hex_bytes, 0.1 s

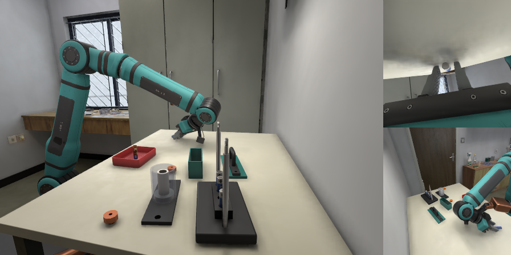R -67 234 887, -59 59 56, -69 0 -73, 29. Camera 1090, 0 22 98, 100 2 0

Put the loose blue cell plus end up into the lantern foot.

8018038068187FD810EC6
